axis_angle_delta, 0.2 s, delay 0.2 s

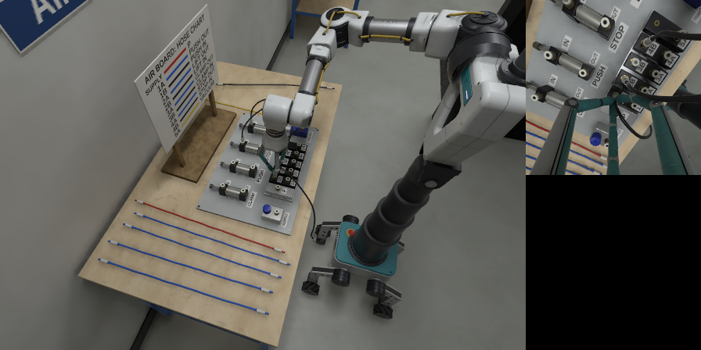R 487 60 949, 1 1 -100, -100 3 -1, 2, tips 0 -5 199, 9 6 199, -5 2 198. Base. Camera 327 669 1841, 18 -53 -83, -95 -30 -1

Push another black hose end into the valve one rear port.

position: -0.1 -0.3 -2.0; rotation: -0.64 0.74 -0.21 0.7; gripper: 1.0; thumb: 0.0 1.4 -0.5; index: -2.0 -1.3 -0.8; middle: 1.7 -0.9 -0.7
base: 0.0 0.0 0.0
